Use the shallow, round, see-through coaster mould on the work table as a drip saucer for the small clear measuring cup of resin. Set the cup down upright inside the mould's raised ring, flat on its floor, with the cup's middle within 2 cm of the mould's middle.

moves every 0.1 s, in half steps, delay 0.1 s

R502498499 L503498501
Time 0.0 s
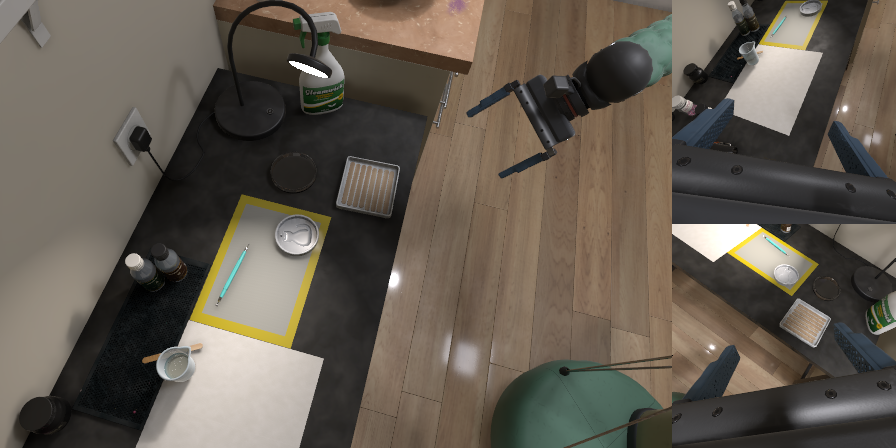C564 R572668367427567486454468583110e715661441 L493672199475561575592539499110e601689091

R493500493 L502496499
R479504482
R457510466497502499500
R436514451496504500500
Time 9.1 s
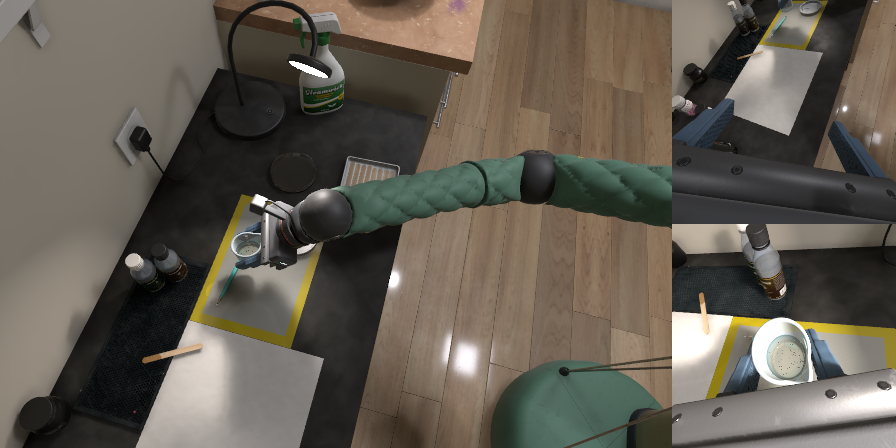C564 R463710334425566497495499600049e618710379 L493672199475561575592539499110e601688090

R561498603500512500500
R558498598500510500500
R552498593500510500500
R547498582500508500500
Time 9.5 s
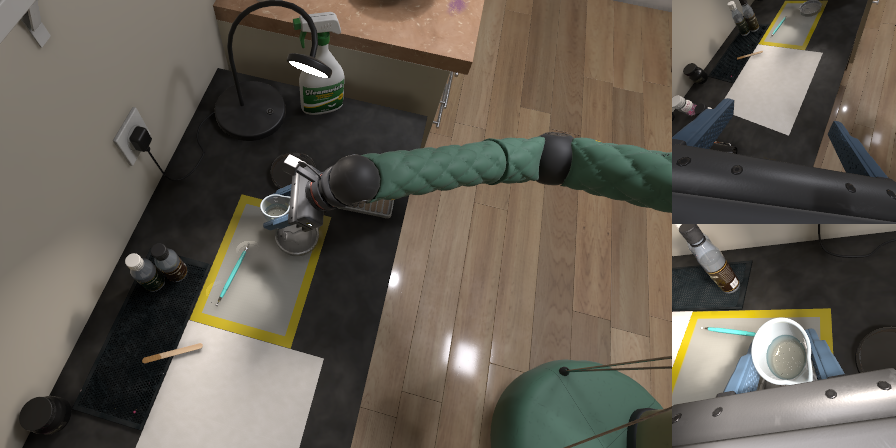C564 R475710355425566504504499600049e631711392 L493672199475561575592539499110e601688090

R537498562
R526496545500502500500
R514498522
hold
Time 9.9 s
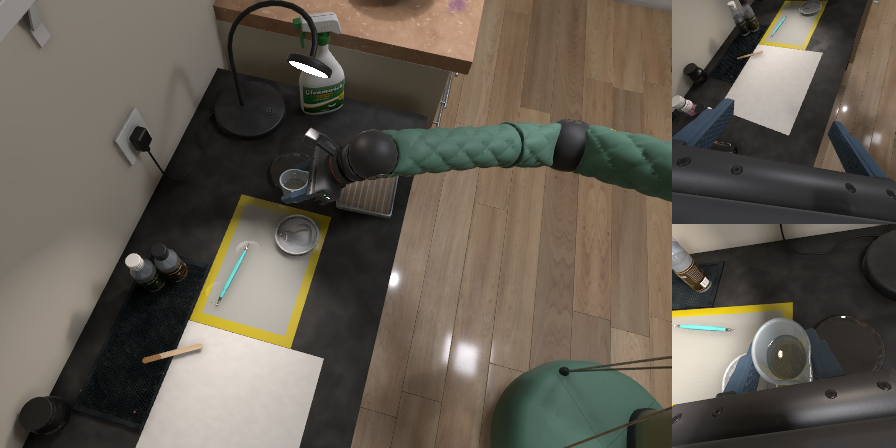C564 R483710369425566506508499600049e640711399 L493672199475561575592539499110e601688090

R503496501
L503496501
R502496503
R499498517
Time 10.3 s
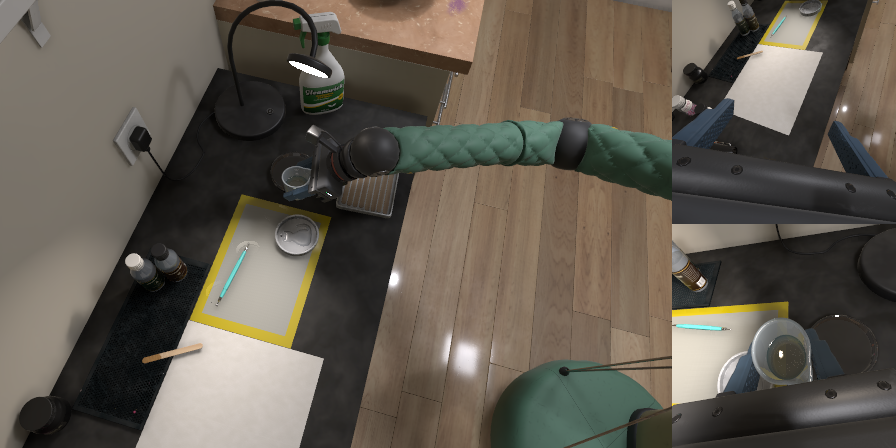C564 R483710370425566507508499600049e641711400 L493672199475561575592539499110e601688090

R497502537
R494506561498502501500
R491512575
R489524573
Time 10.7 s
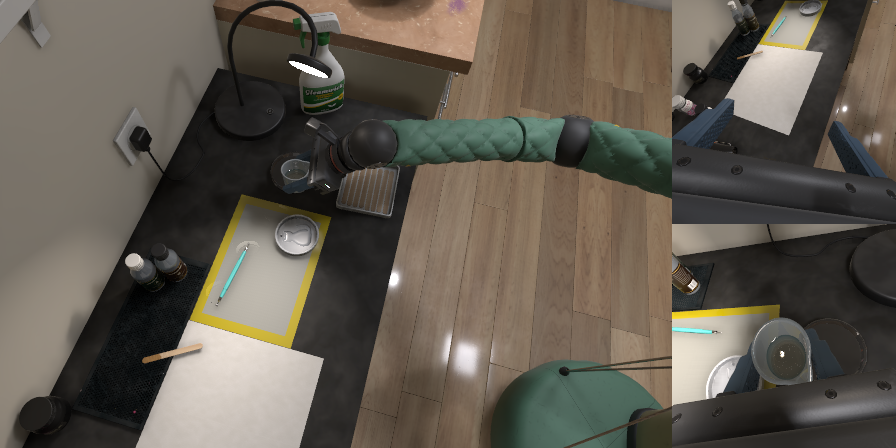C564 R482711376425566507508500600049e642710401 L493672199475561575592539499110e601688090

R492536562499500498500
R496542538
R500538522
R502530506
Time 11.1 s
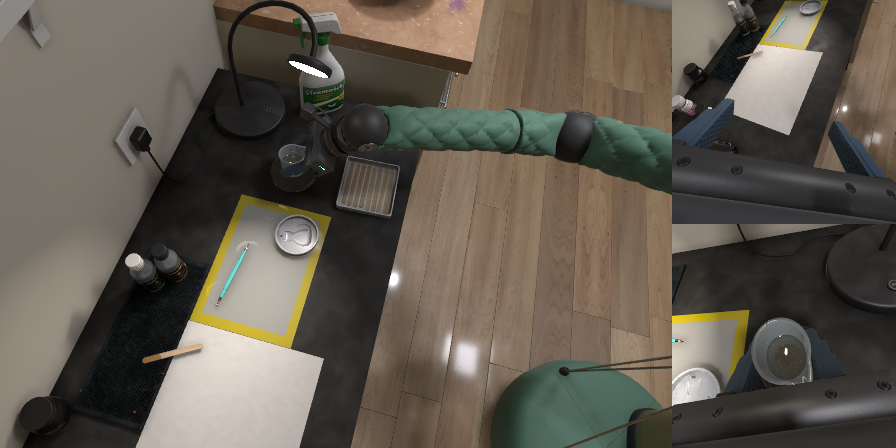C564 R480718389425566506509500600049e643709403 L493672199475561575592539499110e601688090

R502520503
hold
hold
R501500502
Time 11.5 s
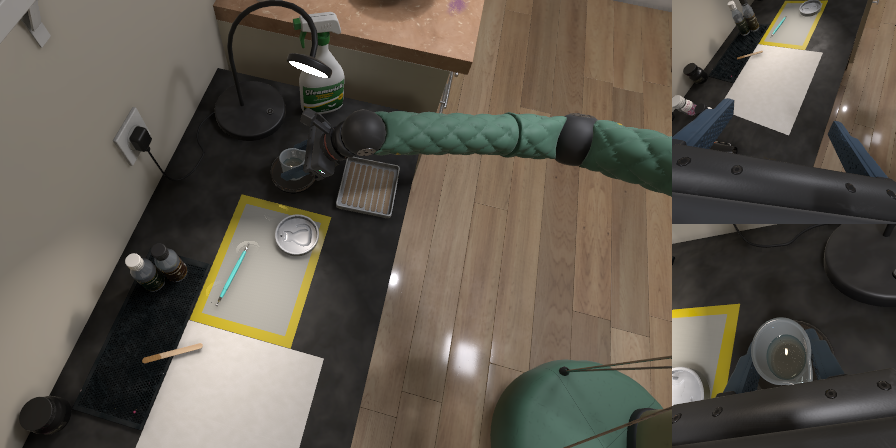C564 R480723389425566506509500600049e644710402 L493672199475561575592539499110e601688090

hold
R503500501500500500537
hold
hold
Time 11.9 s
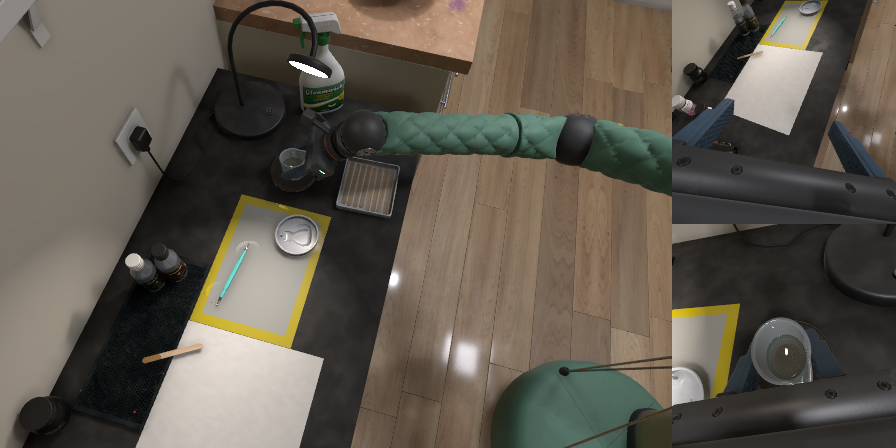C564 R480723389425566506509500600053e644710402 L493672199475561575592539499110e601688090

hold
R503494501500500500506
R513486501 L503496501
R526476500500500500511
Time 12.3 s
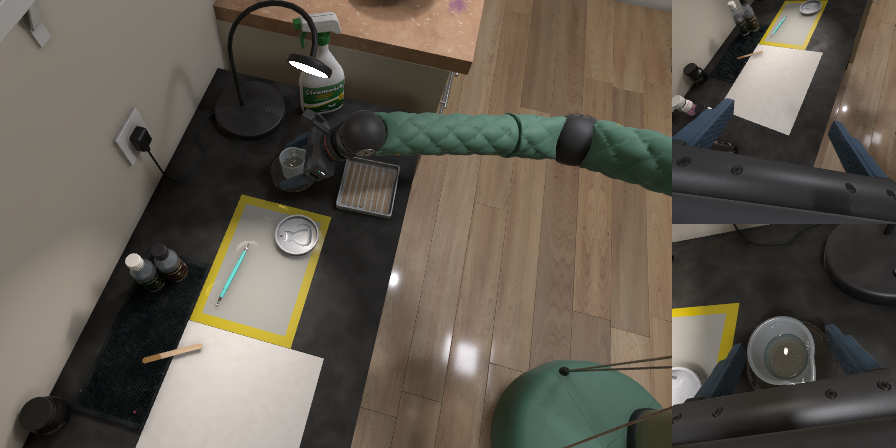C564 R480723389426566506509500600092e644711402 L493672199475561575592539499110e601688090

R544462498
R557452497500500500507
R571444496
R575442495
